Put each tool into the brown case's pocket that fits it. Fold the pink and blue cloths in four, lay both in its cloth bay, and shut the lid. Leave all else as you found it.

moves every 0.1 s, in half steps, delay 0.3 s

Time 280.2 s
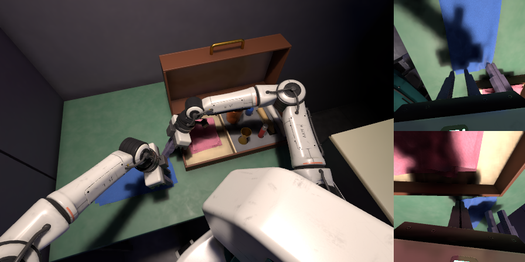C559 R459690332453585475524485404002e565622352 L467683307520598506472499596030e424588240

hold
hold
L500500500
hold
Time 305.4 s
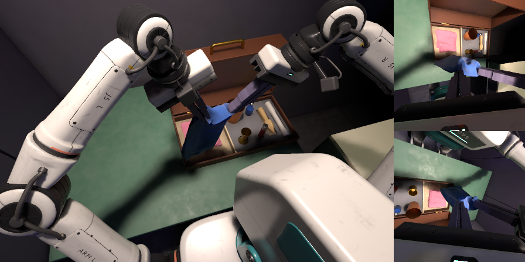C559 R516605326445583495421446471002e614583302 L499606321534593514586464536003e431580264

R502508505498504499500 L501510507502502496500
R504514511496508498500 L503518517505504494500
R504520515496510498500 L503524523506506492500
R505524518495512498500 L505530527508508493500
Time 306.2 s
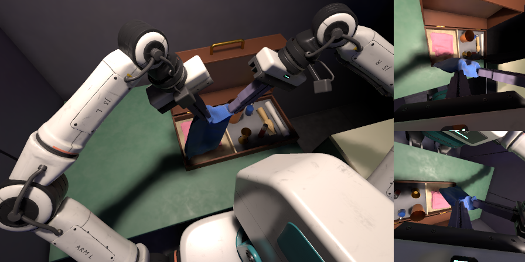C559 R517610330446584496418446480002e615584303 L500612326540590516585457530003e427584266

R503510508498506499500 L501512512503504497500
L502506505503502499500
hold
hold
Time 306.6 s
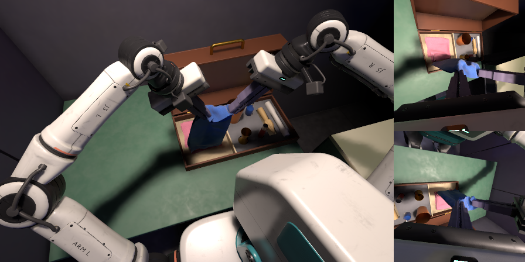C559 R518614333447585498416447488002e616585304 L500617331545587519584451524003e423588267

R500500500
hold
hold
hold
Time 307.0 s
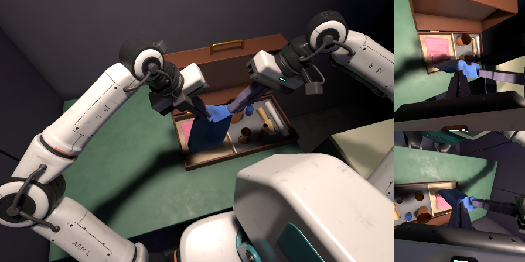C559 R518614333448585498415448489002e616585303 L501618331546587520584451523003e422589268

hold
hold
hold
hold
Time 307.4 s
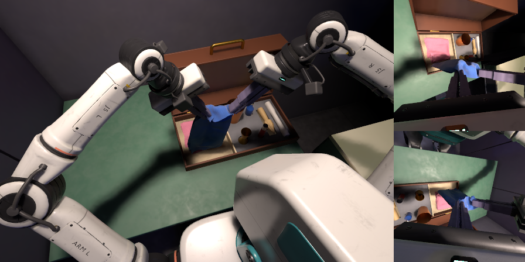C559 R518614333448585498415448489002e616585304 L500618331546587520584451524003e422589268

hold
hold
hold
hold
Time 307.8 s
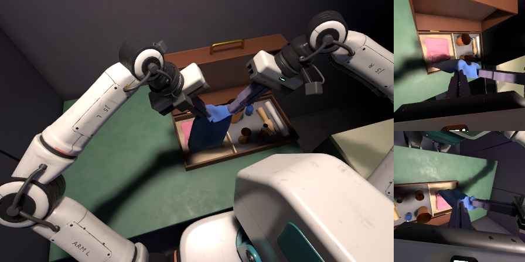C559 R518614333448585498415448489002e616585304 L501618331546587520584451524003e422589268

hold
R499506502 L499506502499498497500
R498512505499502497500 L498512505500494496500
R497522512501502494500 L495520511499490493500
R494528517503502493500 L493526515497488492500
R492532527504500495500 L492530523498486490500
R490530537506498496500 L492530532497486488500
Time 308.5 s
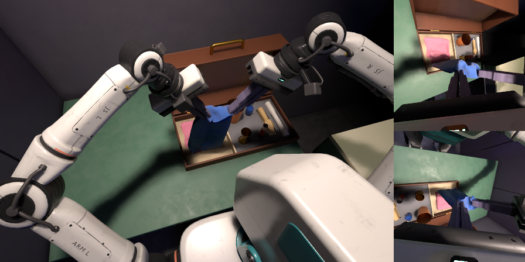C559 R518616334448586498415448489002e616585304 L500619332547586520582449525003e421589267

R487526549510494498500 L489528539495488487500
R484526554512492499500 L486526544494490489500
R483528556513490501500e480510520 L486526546494490489500
R482532558513490501500 L486530546494492489500
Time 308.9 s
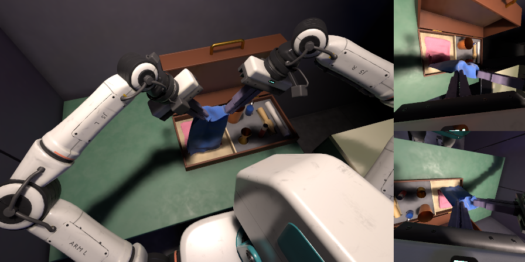C559 R516622339452588501413452487002e613586307 L499625337551583523576444535003e417593268

R484538559513490499500 L486538546494492489500e496522518
R484544559513492499500 L485544548494492489500
R484548554513494501500 L486546546496494489500
R485548552511494500500 L486548546496496489500
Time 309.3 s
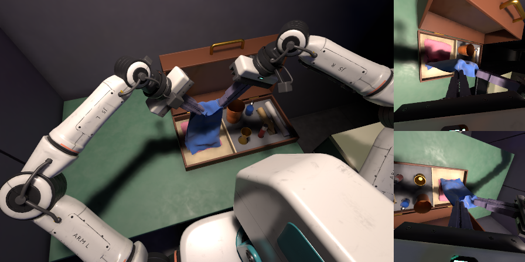C559 R513628351452587505414454477002e608589311 L496631346556580523568440542003e416598272

R485548552511494500500 L486548546498496490500
R484548550511496500500 L486544544498498490500
R486544544508498501500 L488540541500498491500
R489536539506500501500 L491536535500500491500
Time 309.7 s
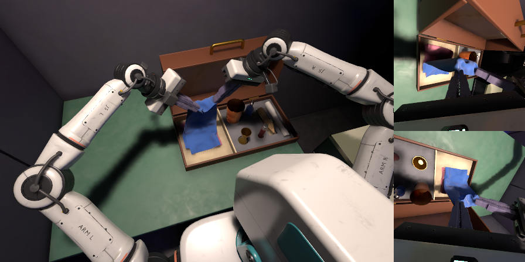C559 R509638363451587509416456468002e604594317 L493641357562576522561437548003e415605277

R492526527506500501500 L493526525
R494516517 L495516515499500497500
L497506507501498498500
R501502503
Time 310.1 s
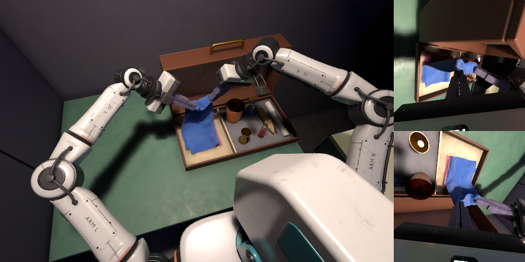C559 R506648373451586513417458464002e601599322 L490650365567572521556433549003e416612283

hold
hold
hold
R500506496498502499500 L501506498502502501500
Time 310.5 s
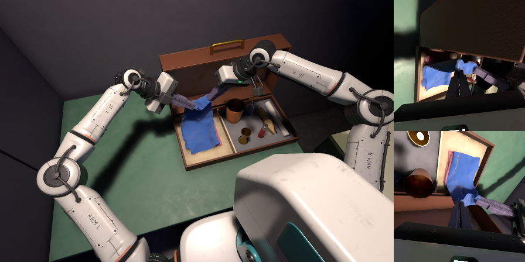C559 R506650376450586515417458463002e600600322 L489653368568570522555432549003e416614284

R501512487496504500500 L501514492504506502500
R503522475491508500500 L501526483505510502500
R505534465485512500500e511494494 L502536477505512502500
R506544457481512498500 L505542469503512503500
R509548451477510496500 L507546466501512503500
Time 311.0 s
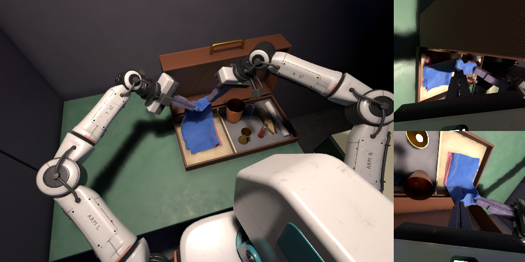C559 R506651374451586514416458465002e601600322 L489654367567571521557432547003e415615284

R512550450476508494500 L508548462498512504500
R511552452475506491500 L508548462498512504500
R511552457475504491500 L507544466497510503500
R509552460477504492500 L506544468495510502500
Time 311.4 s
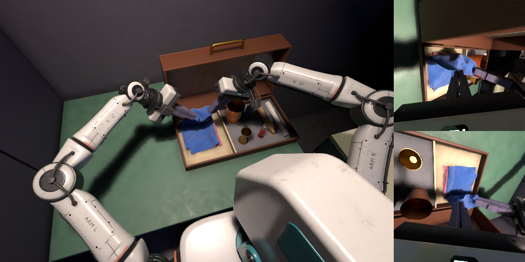C559 R507660365452588507414455478002e604600322 L490663361567572517562432540003e412618282

R508550464477502492500 L504542471495510502500e499508502
R506546468477500492500 L505538474493508501500
R505540474479500493500 L505532480492506503500
R505534480482500492500 L503526484492504503500
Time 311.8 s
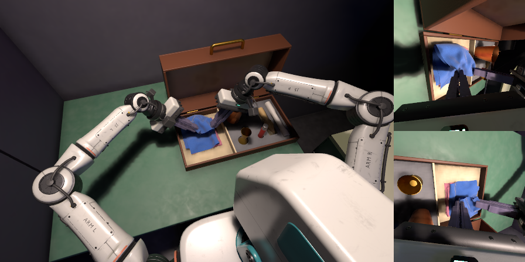C559 R510671356458590493410457489002e603603324 L492673353567574510567435536003e410622281

R506526487482500492500 L503520488493504501500
R504522491484498493500 L502514490493504501500
R502514495489498495500 L502510495493502501500
R502508495495498496500 L501506498
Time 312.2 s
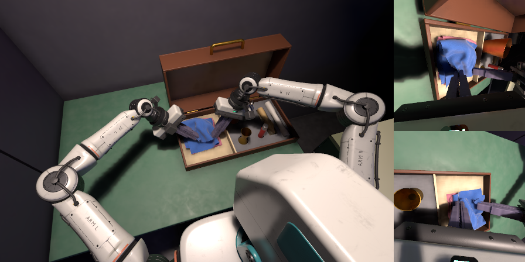C559 R511680350463591479408461495002e600608327 L493680349566575503569438537003e411623282

R502504496497500497500
L500502500
hold
hold
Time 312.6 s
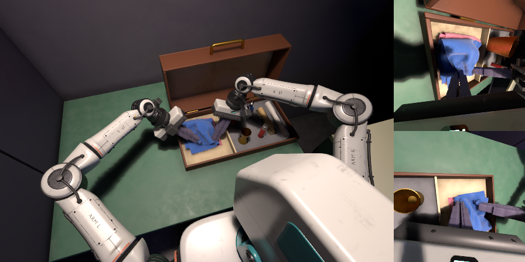C559 R511684349467590471406465497002e597611329 L493682347565576499570440538003e412624283

hold
R501500498 L500500496
R502500496 L498500490
R501500494 L498500486
R501500492500500500510 L498500484500500500510
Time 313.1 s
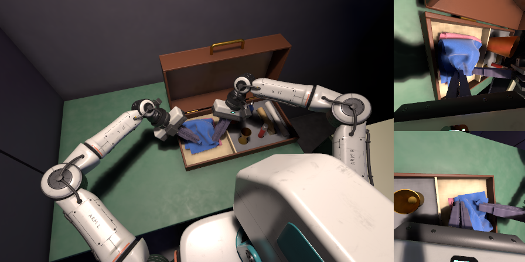C559 R512684348468590470406466498002e596611329 L493683347565576499570440538003e412624283

R503500493500500500506 L500502485500502500506
R502500495500500500514 L499500488500502500517
hold
R500498500
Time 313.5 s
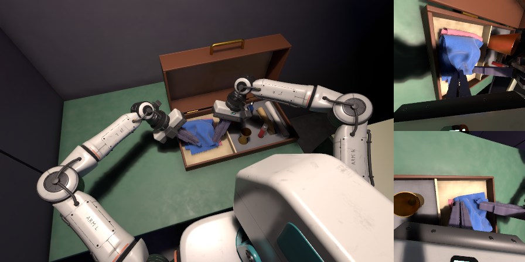C559 R512684347468590470406466498002e597611329 L493683344565576499570440538003e410624281

R500498500
R500498500500500500510 L501500498500500500512
L501498498
R500498500 L500496500
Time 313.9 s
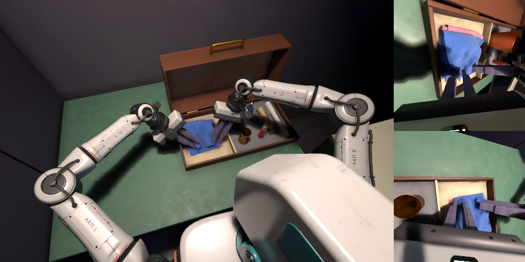C559 R512684346468590470406466498016e598611329 L493683343565576498570440538020e409624280

R499490497 L497490501
R500480496 L494480499
R502468495 L490468498
R503460493500500500503 L486460496
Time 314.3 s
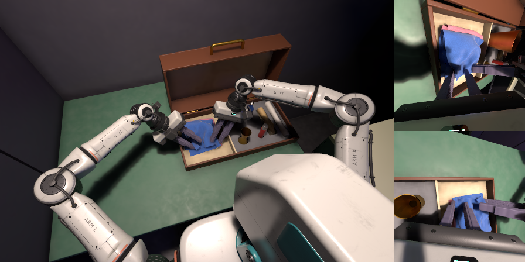C559 R512684346468590470406466498026e598610329 L493682343565576498570440538032e409624280

R502456490e503476488 L486456496
R502456490e503476488 L486456496
R501464492e502482490 L488464497
R502474496500500500503e501488494 L491474496
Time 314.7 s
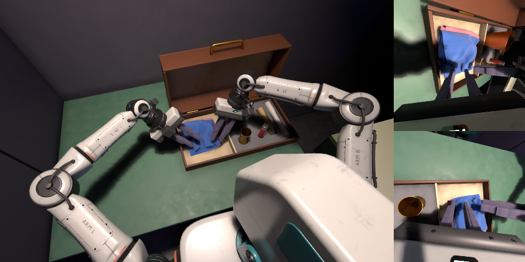C559 R512677345468590470406465498026e599608327 L491676342565576498570440538032e408622279

R501486498 L496484498
R501492498
R500498500
L500500500
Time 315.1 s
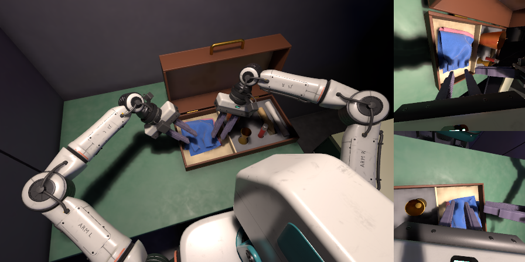C559 R513669343468590471406466498029e599603325 L488668341565576499570440538032e408619276

hold
hold
R497504501502498501489 L502504501503500503490
R494508504505496502480 L504510502506500507479
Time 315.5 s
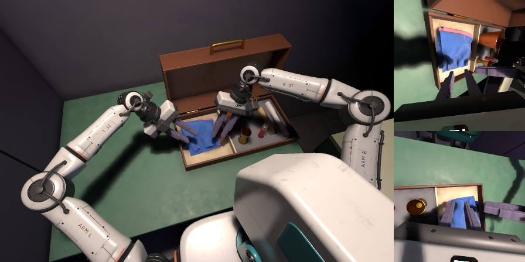C559 R513668343468590470406465498029e599603325 L488667341565576498570440538032e408618276

R490512507512494503500 L508518501511500509500
R487516509517492506471 L513526501516502514468
R484522510520488505500 L514532502518504519500
R485524513521488503500 L514534502517504521500
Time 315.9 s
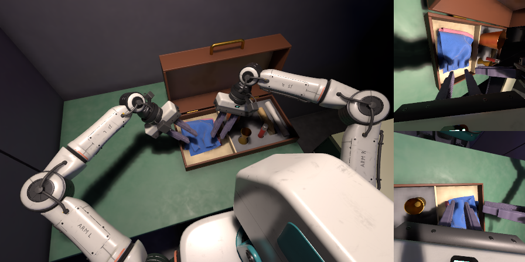C559 R512670344467590472407465495029e599603325 L489669342563578501572441536030e408618276

R486528511520490500500 L513534501513502519500
R487530509518490499500 L511536500510502518500
R492534507511494500500 L508534501506502511500e514486508
R497538503506496501500 L504532500504502506500
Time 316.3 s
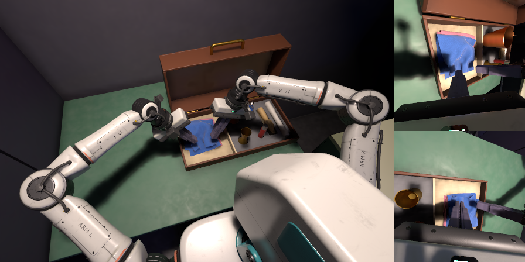C559 R509674346467593483409464482000e598603325 L492676342552585509581448527000e410615277

R499538502 L503530499
R499534502 L500526500
R500526500 L500520500
R501516498 L500512500
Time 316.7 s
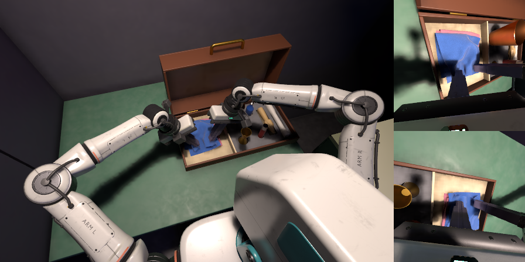C559 R507682347468594489410466475000e597604326 L493683342545588512585453524000e412613279

R501508498
L500502500
hold
hold
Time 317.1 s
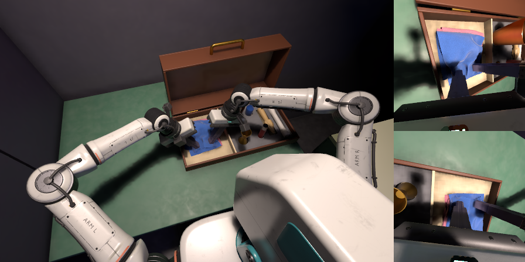C559 R507687347468594489410466475000e597606327 L493687342546588512585453524000e412614280

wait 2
R499502502 L500502500
hold
R498504499 L502504501
R502504501 L498504499
R506502501 L492502499
R512502503 L486504496
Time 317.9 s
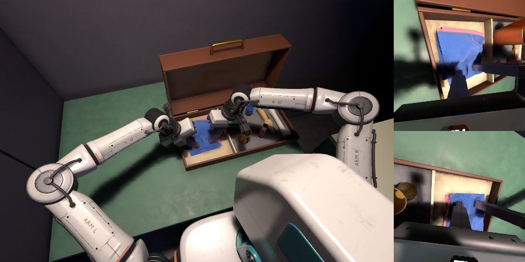C559 R507687348468594489409466475000e597607327 L493687342546588513585453524000e412614279

R515504505 L485506495
R514506504 L485508495
R514506504 L484508497499500502500
R514506504 L484508497
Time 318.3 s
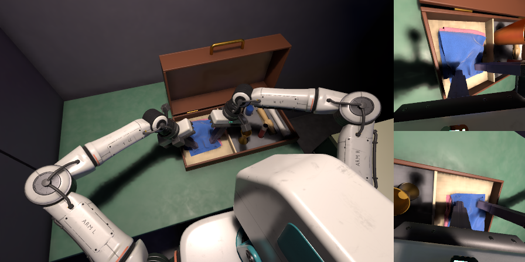C559 R509687348467594489410466475000e598607327 L492687342546588513585452524000e411615279

R512508503 L488508497
R508508501
L496506500
hold
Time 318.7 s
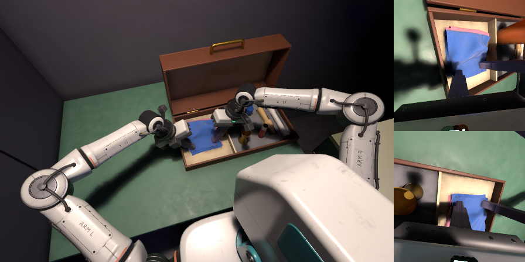C559 R511687349467594489410465475000e600607327 L489688341546588513585452524000e409616277

hold
R506496501500500496500 L496492500
R507480499499500493500 L494476499
R503456497 L494460499499500502500
R501438494 L495450498
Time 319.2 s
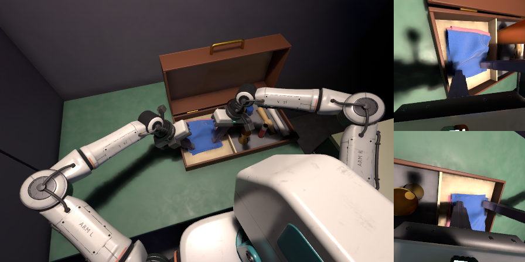C559 R511687349467594489410465475000e600608327 L489687341546588513585452523000e409616276

R501434492 L493448497
R501436492 L492450499
R501450494500500500500 L492460499
R501468494 L494468499
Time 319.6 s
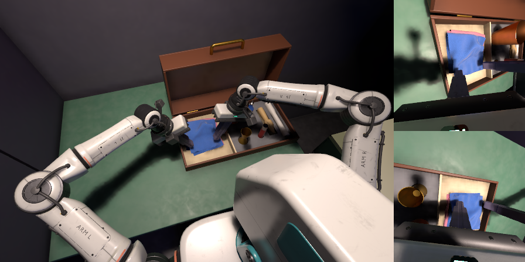C559 R512677348469594488409467475000e600604325 L487679340545589512585454524000e409613275

R499486497 L496482498
R500496500
hold
hold
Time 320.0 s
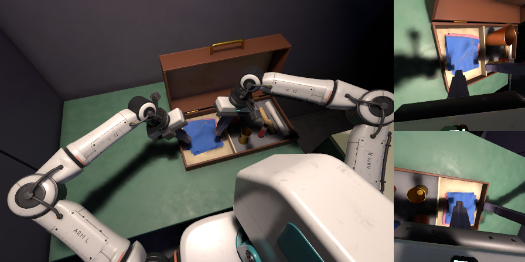C559 R512668346469594488409467475000e601600322 L486671340545589512585453524000e409611273

B499500497
B497500488
B493500475
L502500501 B489500462
R503500499 B486501451
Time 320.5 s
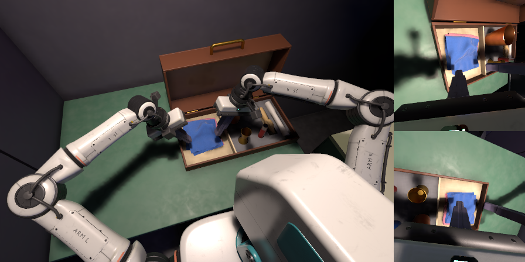C559 R513668346469594489409467476000e601600322 L486670340545589512585453523000e409610273

L503500499 B484501442
R502500501 L502500501 B482501434
B480501428
B479502425
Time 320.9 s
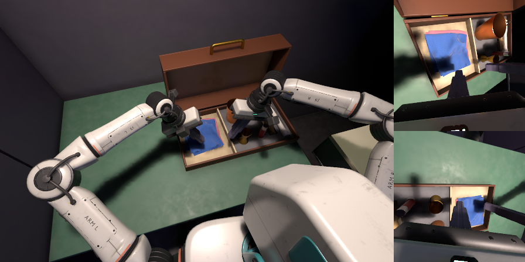C559 R528668342468594492406467487000e611600310 L501670340546589506588454512000e415610281

B479502425
L500500500 B480501427
B481501431
B483501437
